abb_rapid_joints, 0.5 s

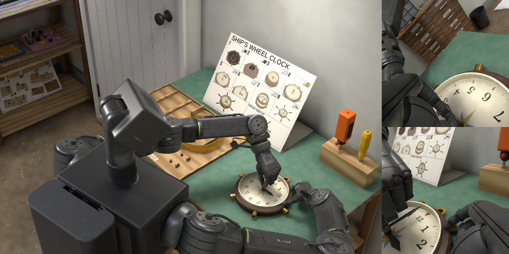R joints 64 54 -85 83 121 -27 0, 576 -188 833, -13 66 -74, 98 20 1, 39, tips 16 5 104, 15 76 106, 5 37 61, -8 34 54, -17 33 49. L joints 76 -8 -81 30 111 -76 -82, 556 -104 850, 0 0 -100, 40 92 0, 0, tips 13 -34 103, 14 -42 105, 6 -37 55, -8 -35 50, -18 -34 45. Torso joints 679. Base. Camera -530 -652 2054, 61 48 -63, 61 -79 -1
T_ROB_R: MoveAbsJ [63.9,54.5,-85.3,82.8,121.4,-26.9,0.4], vmax, fine, tool0;
T_ROB_R: g_MoveTo 39.2;
T_ROB_R: Set_thumb [16.4,4.6,104.2];
T_ROB_R: Set_index [14.9,76.2,106.1];
T_ROB_R: Set_middle [5.3,36.7,60.6];
T_ROB_R: Set_ring [-8.0,33.8,54.4];
T_ROB_R: Set_little [-17.4,32.9,48.9];
T_ROB_L: MoveAbsJ [75.8,-8.2,-81.2,29.9,110.7,-75.6,-82.3], vmax, fine, tool0;
T_ROB_L: g_MoveTo 0.0;
T_ROB_L: Set_thumb [13.3,-34.2,103.1];
T_ROB_L: Set_index [14.1,-42.3,104.7];
T_ROB_L: Set_middle [5.7,-36.9,55.1];
T_ROB_L: Set_ring [-8.2,-34.9,49.6];
T_ROB_L: Set_little [-18.0,-33.9,44.9];
Set_torso [679.4];
Set_base [0.0,0.0,0.0];

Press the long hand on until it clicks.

T_ROB_R: MoveAbsJ [66.0,55.3,-86.4,84.5,119.7,-27.5,3.5], vmax, fine, tool0;
T_ROB_R: g_MoveTo 35.8;
T_ROB_R: Set_thumb [13.2,8.7,104.2];
T_ROB_R: Set_index [13.0,76.8,105.9];
T_ROB_R: Set_middle [5.3,36.6,60.5];
T_ROB_R: Set_ring [-8.0,33.8,54.9];
T_ROB_R: Set_little [-17.2,32.9,49.3];
T_ROB_L: MoveAbsJ [75.6,-8.4,-81.3,29.5,110.6,-75.5,-82.6], vmax, fine, tool0;
T_ROB_L: g_MoveTo 0.3;
T_ROB_L: Set_thumb [12.7,-36.1,102.3];
T_ROB_L: Set_index [15.2,-39.2,103.0];
T_ROB_L: Set_middle [5.7,-36.9,54.9];
T_ROB_L: Set_ring [-8.2,-34.5,49.9];
T_ROB_L: Set_little [-17.7,-34.0,45.0];
